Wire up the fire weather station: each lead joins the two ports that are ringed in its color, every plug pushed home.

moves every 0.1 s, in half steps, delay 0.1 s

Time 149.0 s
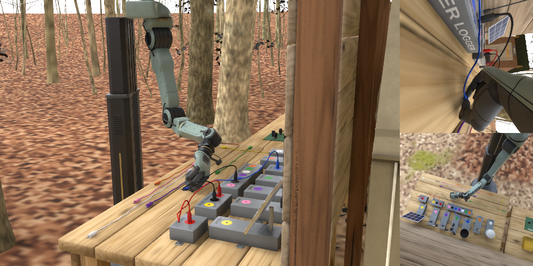C513 R485653665432571479527497404001t522541629i524570632m508552589r486549580e468600778

R498480502t501509495i502491495
R500468500t501506497i501495497m500500496r500500496
R500476500t501503498i501497498m500500496r500500497
Rm500500496r500500497
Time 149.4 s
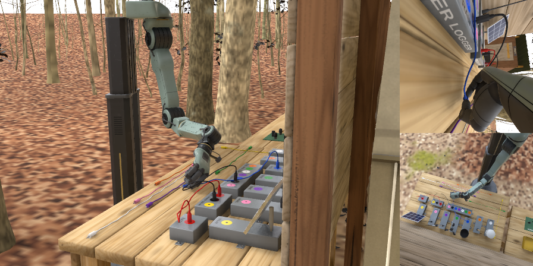C513 R484650666432571480527498404000t522541628i525569631m508553585r486549575e467601779

Rm500500496r500501497
Rt500505499m500500496r500501497
R502498502
R504498510500490500500m500501497r500501497
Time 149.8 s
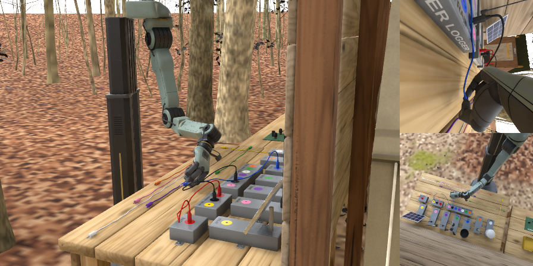C513 R484649666432571480527498404001t523541628i525569630m508553580r486549572e467601779

R507500517500478500500
R506502525500470500500t501504498i501495498m500501498r500501498
R508500527500464500500t501505498i501494498r500501499
R508502527500462500500t501506497i501493497
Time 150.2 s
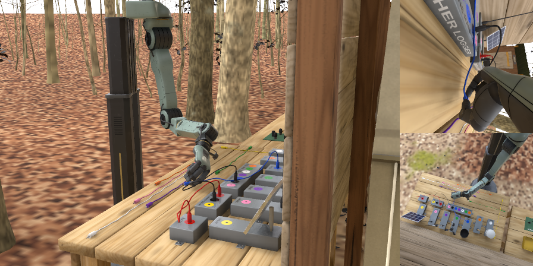C513 R486649669436571471540499408001t522542629i525569630m508554577r486551568e463603786

R508502527500464498500t501507496
R506502527500464498500t501508496i501492496
R506502525500464500500t501509495i501491495
R506502525500464500500
